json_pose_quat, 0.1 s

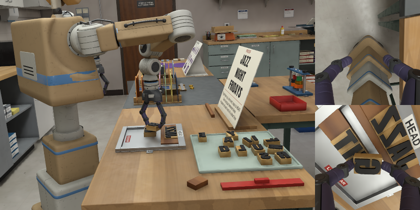R 274 -243 60, 0 0 -100, 30 -95 0, 45, tips 0 -31 146, 0 31 146. L 299 299 117, 0 1 -100, 71 -70 0, 56, tips 0 37 146, 0 -36 147. Base. Camera -464 -1304 467, 57 79 -25, 80 -59 -6
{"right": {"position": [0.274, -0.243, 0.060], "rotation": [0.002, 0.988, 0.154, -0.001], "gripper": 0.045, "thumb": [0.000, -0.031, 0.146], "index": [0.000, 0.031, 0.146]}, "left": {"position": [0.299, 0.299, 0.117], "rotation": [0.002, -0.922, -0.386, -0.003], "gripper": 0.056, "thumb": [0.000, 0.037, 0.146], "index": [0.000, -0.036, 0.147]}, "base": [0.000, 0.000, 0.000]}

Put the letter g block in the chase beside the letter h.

{"right": {"position": [0.273, -0.238, 0.060], "rotation": [-0.003, 0.981, 0.195, -0.003], "gripper": 0.031, "thumb": [0.000, -0.019, 0.143], "index": [0.000, 0.015, 0.142]}, "left": {"thumb": [0.000, 0.036, 0.146]}}
